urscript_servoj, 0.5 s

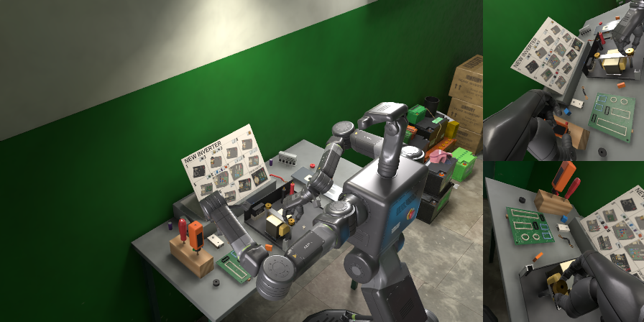R joints 83 13 -102 123 40 -74 81, 306 88 116, 0 0 -100, 77 64 0, 8, tips 13 30 124, 16 63 126, 7 44 64, -10 41 57, -21 40 52. L joints 78 97 -66 108 113 -68 -31, 357 430 273, 0 0 -100, -75 66 0, 20, tips 17 -22 107, 17 -72 108, 6 -43 74, -10 -40 66, -21 -39 59. Torso joints 361. Base. Camera -526 1189 1375, 58 -57 -57, -70 -71 -1
servoj([1.4505, 0.2189, -1.7879, 2.1549, 0.6916, -1.2881, 1.4121]) # right
rq_move(233) # right
set_thumb([0.013, 0.030, 0.124]) # right
set_index([0.016, 0.063, 0.126]) # right
set_middle([0.007, 0.044, 0.064]) # right
set_ring([-0.010, 0.041, 0.057]) # right
set_little([-0.021, 0.040, 0.052]) # right
servoj([1.3577, 1.6885, -1.1563, 1.8869, 1.9753, -1.1862, -0.5420]) # left
rq_move(201) # left
set_thumb([0.017, -0.022, 0.107]) # left
set_index([0.017, -0.072, 0.108]) # left
set_middle([0.006, -0.043, 0.074]) # left
set_ring([-0.010, -0.040, 0.066]) # left
set_little([-0.021, -0.039, 0.059]) # left
set_torso([0.361])
set_base([0.000, 0.000, 0.0000])

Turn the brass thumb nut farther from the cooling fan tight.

servoj([1.4172, 0.1644, -1.7629, 2.1479, 0.6713, -1.4604, 1.5792]) # right
rq_move(255) # right
set_thumb([0.021, 0.071, 0.102]) # right
set_index([0.025, 0.017, 0.098]) # right
set_middle([0.007, 0.045, 0.063]) # right
set_ring([-0.010, 0.043, 0.056]) # right
set_little([-0.021, 0.041, 0.051]) # right
servoj([1.3580, 1.6876, -1.1556, 1.8887, 1.9737, -1.1863, -0.5391]) # left
rq_move(199) # left
set_index([0.016, -0.072, 0.108]) # left
set_middle([0.006, -0.044, 0.074]) # left
set_ring([-0.010, -0.040, 0.065]) # left
set_little([-0.021, -0.039, 0.060]) # left
set_base([0.000, 0.000, 0.0003])
